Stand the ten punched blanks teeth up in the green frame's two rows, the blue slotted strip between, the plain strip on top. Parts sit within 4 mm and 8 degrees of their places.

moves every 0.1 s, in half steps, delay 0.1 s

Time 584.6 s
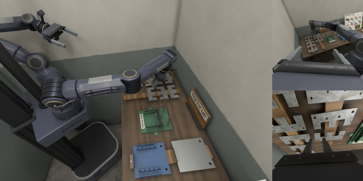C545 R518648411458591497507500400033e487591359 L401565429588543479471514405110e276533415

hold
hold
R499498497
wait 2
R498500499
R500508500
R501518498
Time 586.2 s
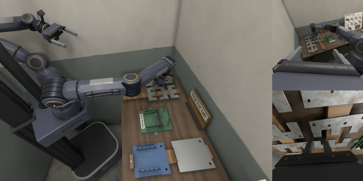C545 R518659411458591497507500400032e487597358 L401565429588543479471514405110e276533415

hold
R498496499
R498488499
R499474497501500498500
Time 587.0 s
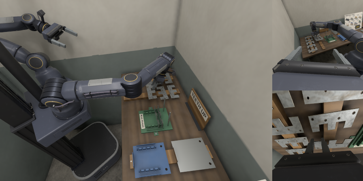C545 R518649408470596498507500400024e488588344 L401565429588543479471514405110e276533415

R492464447504500442500
R492470436504498436500
R490478427504498430500e458438385
R488486420505498428500e449446393
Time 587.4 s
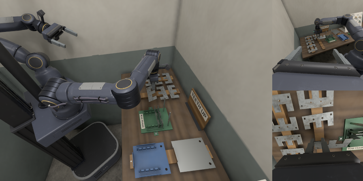C545 R517642396514599501507500400024e482575319 L401565428588543479471514405110e276533415

R488492420505498426500e447460405
R488496422505498428500e453476426
R488500427504500430500e463480446
R490502427505500432500e471508453
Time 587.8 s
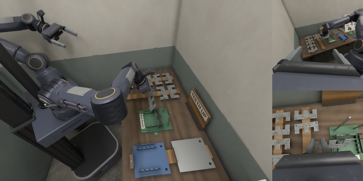C545 R515641380561579505508500400024e472568303 L401565428588543479471514405110e276533415

R493504432504498436500
R495504439504500449500
R496504448503500465500
R499504460501500479500
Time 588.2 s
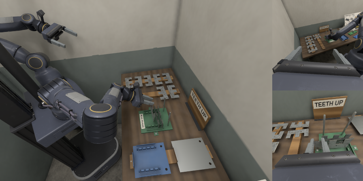C545 R514643366587548507508500400024e467577293 L401565428588543479471514405110e276533415

R502504473
R502502488
R501500496501500498500
hold
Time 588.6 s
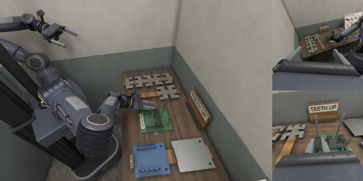C545 R514644361590543508509500400024e465579290 L401565428588543479471514405110e276533415

hold
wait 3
R499498504
hold
R499498502
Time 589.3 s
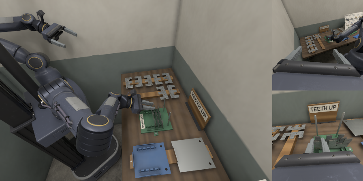C545 R515644362590542508509500400024e465579290 L401565428588543479471514405110e276533415

hold
hold
R498502499
R498508499
R498516499
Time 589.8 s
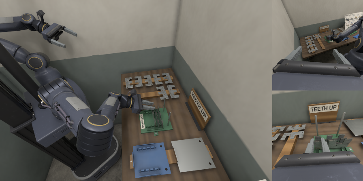C545 R515644361590542508509500400024e465580290 L401565428588543479471514405110e276533415

R497520501
R497518501
R497512501
R498506499
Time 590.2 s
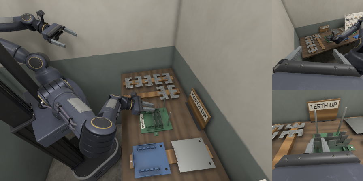C545 R515648362590542508509500400024e466584290 L401565428588543479471514405110e276533415

hold
hold
R500500500500500500511
hold
hold
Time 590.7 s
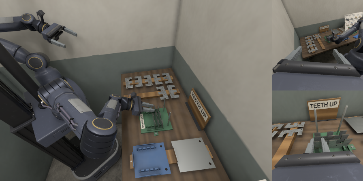C545 R514649361590542508509500400025e466584290 L401565428588543479471514405110e276533415

hold
R497498501
R491490501
R483480501498498499500
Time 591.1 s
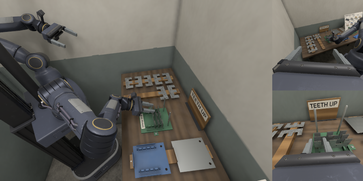C545 R514649361590542508509500400035e466584290 L401565428588543479471514405110e276533415

R473464504480490502500
R472452510461480504500
R484456522435468506500
R500468532418456507500
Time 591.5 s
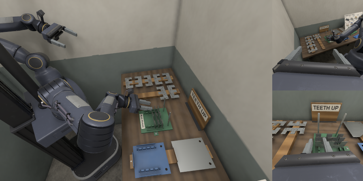C545 R510641363589545508519481404035e467568296 L401565428588543480471514405110e276533415

R512478535409448508500
R518484533407442507497
R523490533409440508500
R527494534409436508500
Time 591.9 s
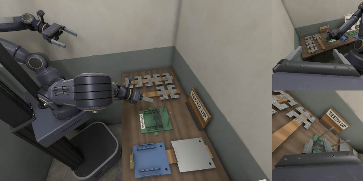C545 R512637370583555508551432447035e467546313 L401565428588543480471514405110e276533415

R525498532413436509500e488448561
R527502532413432509500
R528504530417430509500
R528506530420426507500
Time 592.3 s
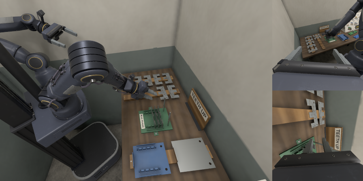C545 R518638376576565508562425521032e465537326 L401565428588543480471514405110e276533415

R527512528420422507500
R529514526422420508500e501486553
R530518525424418509500e504492552
R527522521430420508500e507498551
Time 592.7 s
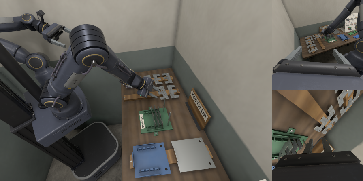C545 R525640382567574508535458584032e465534336 L401565429588543480471514405110e276533415

R527528519437426507500e511506550
R527532515452440505500
R518528508472462503500
R509518503487482502500
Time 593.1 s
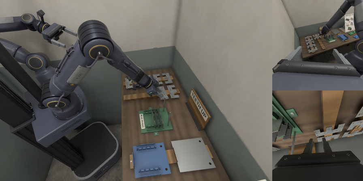C545 R530646386559580508491497600032e468536345 L401565429588543479471514405110e276533415

R503508499
hold
hold
hold
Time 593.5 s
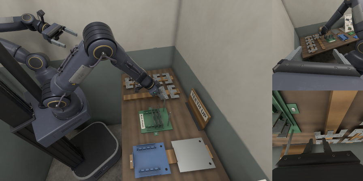C545 R531648386559581508487500599032e469537346 L401565429588543479471514405110e276533415

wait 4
R496508499
R494518498
R492528498
R496528499
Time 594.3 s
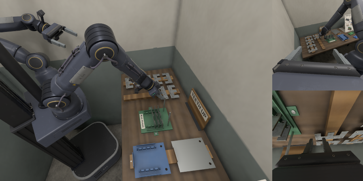C545 R531652386559581508487500599032e471539346 L401565429588543479471514405110e276533415

R502528501
R506526500
R508522501
R506516502500500500468
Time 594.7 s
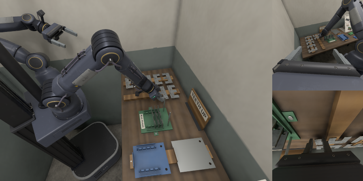C545 R532657386559581508487500599032e474544347 L401565429588543479471514405110e276533415

R502508501
R500502500
hold
hold
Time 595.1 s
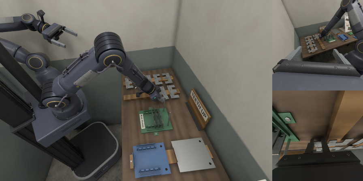C545 R532659386559581508487500599024e475545347 L401565429588543479471514405110e276533415

hold
R498496499
R494488500
R486474498503504499500
R476456496515522499500
R468442494532542498500
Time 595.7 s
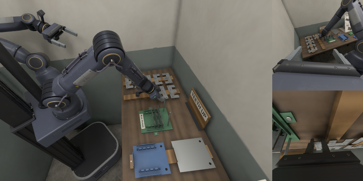C545 R531656386559580508489499599024e472542346 L401565429588543479471514405110e276533415

R465440491551564498500
R466446489562578497500e478480444
R466450487570584498500
R468454483572584498500
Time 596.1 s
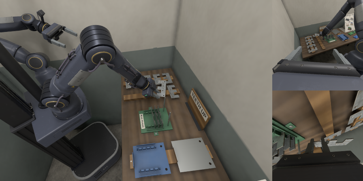C545 R524644384564577507535463586024e467536335 L401565428588543479471514405110e276533415

R465458480574582499500
R463462477575580497500
R461468470577580498500
R461474466577578498500e483500450
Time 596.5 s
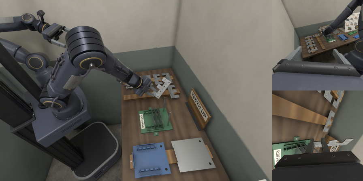C545 R517636380569572508568431525024e462533326 L401565428588543479471514405110e276533415

R462482462578578498500e485506449
R463488460581578497500e488514448
R466500457583576498500e493524445
R471508455583572498500e500540437
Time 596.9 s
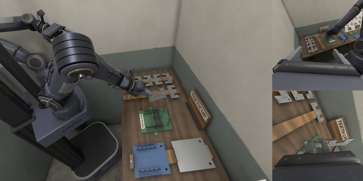C545 R509633372574567507560439449024e459536315 L401565428588543479471514405110e276533415

R481522456583570496500
R489532456583568496500
R504540468568554497500
R516540478547538499500
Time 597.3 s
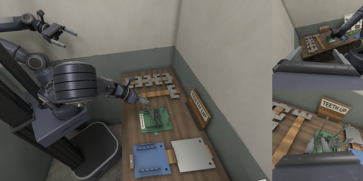C545 R506638363579561508522484404024e462551300 L401565428588543479471514405110e276533415

R518532489525520500500
R511520497511508499500
R504508499
hold
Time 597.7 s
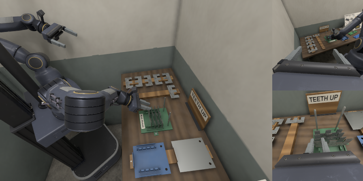C545 R509644361580559507509501400024e464560296 L401565428588543479471514405110e276533415

hold
hold
R499504502
R499510502
R499516502
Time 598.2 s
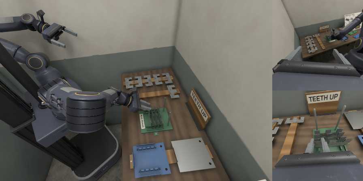C545 R509645361580559507509500400024e465561296 L401565428588543479471514405110e276533415

R498520499
R498518499
R497514501
R497506501
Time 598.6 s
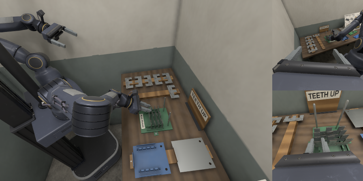C545 R509649361580559507509500400024e466566296 L401565428588543479471514405110e276533415

hold
hold
R498500499500500500510
hold
hold
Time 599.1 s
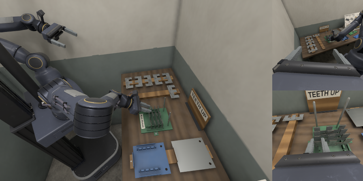C545 R509650361580559508509501400030e467566296 L401565428588543479471514405110e276533415

hold
R497498501
R489490501
R479482499
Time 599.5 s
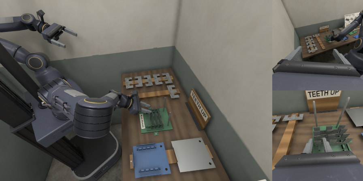C545 R509649361580559508509500400034e466566296 L401565428588543479471514405110e276533415

R474470502
R480462508499500502500
R507456523499502508500
R538456538498502512496
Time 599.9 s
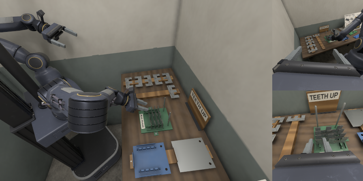C545 R506642363579561507509500400034e464558298 L401565428588543479471514405110e276533415

R574460552499502516500
R594468558498502520500e514464553
R612474564498502525500e528488556
R617488566498502525500e542514558
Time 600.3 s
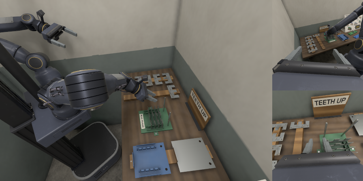C545 R524636374570572504507499400030e467550309 L401565428588543480471514405110e276533415

R619502560500502519500e551538557
R613516552499502515500e553556555
R600530541
R584542532
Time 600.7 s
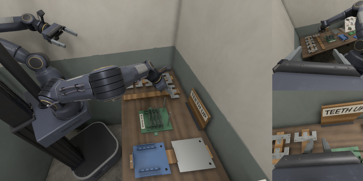C545 R548638386561579504506500400030e478560321 L401565428588543480471514405110e276533415

R560546517
R541544509
R525534502
R513520500
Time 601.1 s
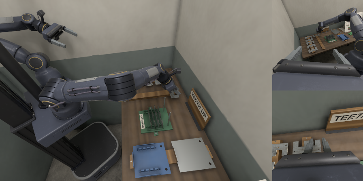C545 R558647389561579504506500400030e483569327 L401565428588543480471514405110e276533415

R503510499
hold
hold
hold
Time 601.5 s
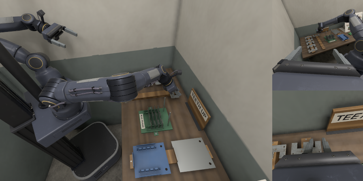C545 R559648389561579504506500400030e483570327 L401565428588543479471514405110e276533415

R494508498
R492518498
R492526498
R496528499
R502528501
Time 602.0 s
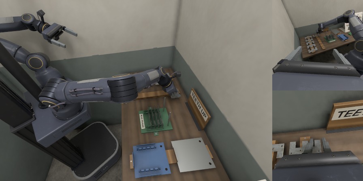C545 R558652389561579503506500400030e484572327 L401565428588543479471514405110e276533415

R508524501
R508522501
R506516500500498500470
R502508501
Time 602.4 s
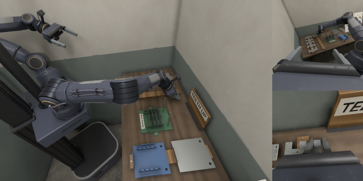C545 R559658389561579503506500400030e485576329 L401565428588543479471514405110e276533415

R500500500500500500500
hold
hold
hold
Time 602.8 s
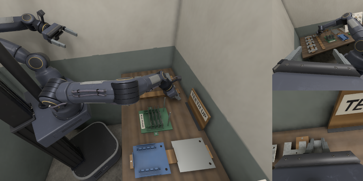C545 R560659389561579503506500400024e485577329 L401565428588543479471514405110e276533415

hold
R496486501
R490476499
R468466496e490476478
R441464493
R413468488500498500500
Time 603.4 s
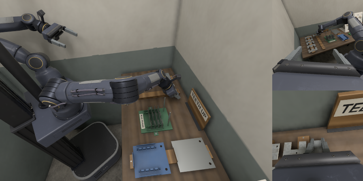C545 R556654389561579503506500400024e483572325 L401565429588543479471514405110e276533415

R394480488
R389494487500498500500
R396502489502498501500
R411512490e490494480
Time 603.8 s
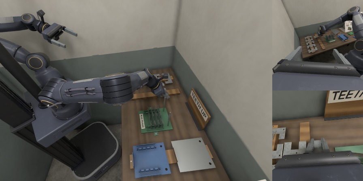C545 R535651386562579505508500400024e479564319 L401565428588543479471514405110e276533415

R425518490e496506486
R447526495e502516492
R465528497500498500500e505520497
R482524498e506518502
